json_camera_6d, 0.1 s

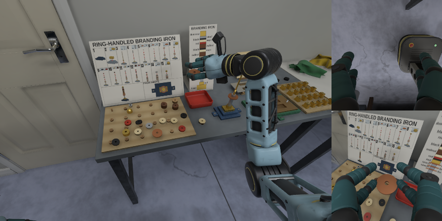R 102 -153 535, -55 -19 81, 79 -44 43, 34, tips 19 -25 131, 19 25 131, -19 26 131, -19 -26 131. L -402 337 389, 0 71 71, 98 -15 14, 112, tips 19 66 131, 19 -66 131, -19 -66 131, -19 66 131. Base. Head -12 45. Camera 1302, 0 -71 -71
{"right": {"position": [0.102, -0.153, 0.535], "rotation": [-0.275, -0.877, -0.394, 0.789, -0.440, 0.429], "gripper": 0.034, "thumb": [0.019, -0.025, 0.131], "index": [0.019, 0.025, 0.131], "middle": [-0.019, 0.026, 0.131], "ring": [-0.019, -0.026, 0.131]}, "left": {"position": [-0.402, 0.337, 0.389], "rotation": [-0.207, -0.691, 0.693, 0.978, -0.147, 0.145], "gripper": 0.112, "thumb": [0.019, 0.066, 0.131], "index": [0.019, -0.066, 0.131], "middle": [-0.019, -0.066, 0.131], "ring": [-0.019, 0.066, 0.131]}, "base": [0.000, 0.000, 0.000], "head": [-0.208, 0.784]}

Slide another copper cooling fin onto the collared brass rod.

{"right": {"position": [0.166, -0.177, 0.521], "rotation": [-0.258, -0.884, -0.391, 0.820, -0.414, 0.395], "gripper": 0.034, "thumb": [0.019, -0.025, 0.131], "index": [0.019, 0.025, 0.131], "middle": [-0.019, 0.019, 0.130], "ring": [-0.019, -0.017, 0.129]}, "left": {"position": [-0.402, 0.337, 0.389], "rotation": [-0.206, -0.692, 0.692, 0.978, -0.146, 0.146], "gripper": 0.112, "thumb": [0.019, 0.066, 0.131], "index": [0.019, -0.066, 0.131], "middle": [-0.019, -0.066, 0.131], "ring": [-0.019, 0.066, 0.131]}, "base": [0.000, 0.000, 0.000], "head": [-0.207, 0.784]}
